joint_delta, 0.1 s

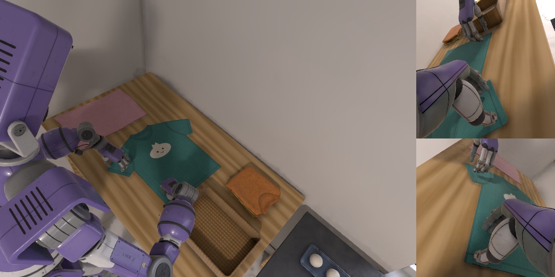R joints 32 38 -36 94 70 -64 -55, 392 -135 815, 0 -1 -100, 21 98 -1, 46, tips 15 16 125, 21 77 126, 4 77 125, -12 78 122. L joints 0 21 -7 117 43 -71 -44, 310 137 815, 0 0 -100, -54 84 0, 46, tips 15 -16 124, 21 -77 126, 4 -77 125, -12 -78 121. Torso joints 511. Base. Camera 43 -526 1888, 52 37 -77, 70 -70 13

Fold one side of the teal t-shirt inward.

R497497498493498506494501t500500500i500500500m500500500r500500500 L503501497487507504491500t500500500i500500500m500501499r500500500 B500500500
